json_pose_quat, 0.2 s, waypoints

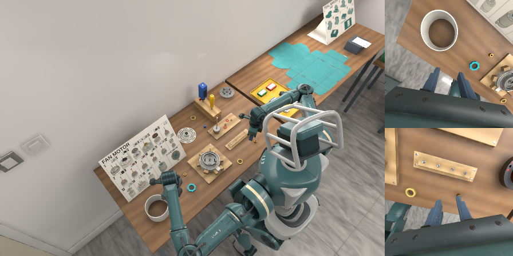R 331 -164 877, 0 0 -100, 46 -89 0, 34. L 320 414 961, 0 0 -100, 39 -92 0, 43. Base. Camera -100 600 2147, 46 -35 -82, -66 -75 -4
{"right": {"position": [0.331, -0.164, 0.877], "rotation": [0.001, -0.972, -0.237, -0.001], "gripper": 0.034}, "left": {"position": [0.320, 0.414, 0.961], "rotation": [0.000, -0.980, -0.198, 0.001], "gripper": 0.043}, "base": [0.000, 0.000, 0.000]}

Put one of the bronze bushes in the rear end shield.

{"right": {"position": [0.321, -0.204, 0.851], "rotation": [0.000, -0.968, -0.251, 0.000]}, "left": {"rotation": [0.001, -0.980, -0.198, 0.001]}}
